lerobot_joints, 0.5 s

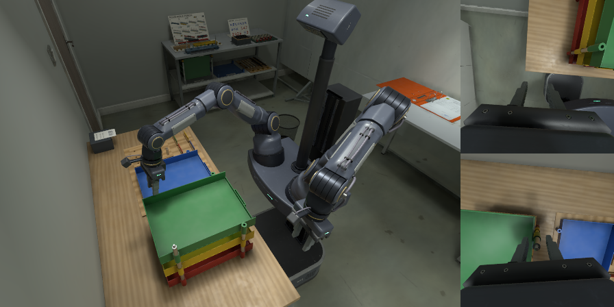R joints -24 55 -10 48 -13 74 10, 645 -55 242, 17 3 -99, 17 -99 0, 36. L joints 28 -14 3 114 -15 64 -21, 302 381 280, 14 0 -99, 0 -100 0, 40. Torso joints 486. Base. Camera 680 663 977, -34 -68 -65, -90 44 0
{"right_j1.pos": -23.5, "right_j2.pos": 54.7, "right_j3.pos": -9.7, "right_j4.pos": 48.4, "right_j5.pos": -12.9, "right_j6.pos": 73.8, "right_j7.pos": 9.7, "right_grip.pos": 32, "left_j1.pos": 27.6, "left_j2.pos": -13.7, "left_j3.pos": 3.3, "left_j4.pos": 114.1, "left_j5.pos": -15.5, "left_j6.pos": 64.2, "left_j7.pos": -21.0, "left_grip.pos": 36, "t1.pos": 485.6, "forward.pos": 0.0, "left.pos": 0.0, "turn_left.pos": 0.0}

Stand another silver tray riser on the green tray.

{"right_j1.pos": -24.1, "right_j2.pos": 53.7, "right_j3.pos": -9.7, "right_j4.pos": 42.8, "right_j5.pos": -12.8, "right_j6.pos": 80.4, "right_j7.pos": 8.9, "right_grip.pos": 32, "left_j1.pos": 27.6, "left_j2.pos": -13.8, "left_j3.pos": 3.3, "left_j4.pos": 114.1, "left_j5.pos": -15.5, "left_j6.pos": 64.1, "left_j7.pos": -21.0, "left_grip.pos": 36, "t1.pos": 485.7, "forward.pos": -0.2, "left.pos": -0.1, "turn_left.pos": 0.0}
